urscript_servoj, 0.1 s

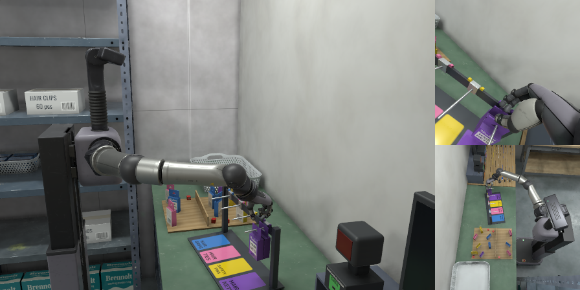R joints 115 70 60 52 -48 -62 -30, 548 -475 226, 2 26 -97, 99 11 5, 13, tips 13 26 104, 20 52 105, 5 52 105, -9 34 54. Torso joints 823. Base. Camera 205 -1436 721, 21 94 -26, 98 -21 1
servoj([2.0102, 1.2162, 1.0426, 0.9024, -0.8293, -1.0737, -0.5279])
rq_move(213)
set_thumb([0.013, 0.026, 0.104])
set_index([0.020, 0.052, 0.105])
set_middle([0.005, 0.052, 0.105])
set_ring([-0.009, 0.034, 0.054])
set_torso([0.823])
set_base([0.000, 0.000, 0.0000])

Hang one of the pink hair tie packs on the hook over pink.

servoj([2.1356, 1.2463, 1.0002, 1.2290, -1.0838, -0.9432, -0.1415])
rq_move(211)
set_index([0.020, 0.053, 0.105])
set_ring([-0.009, 0.034, 0.055])
set_base([0.000, 0.000, 0.0001])
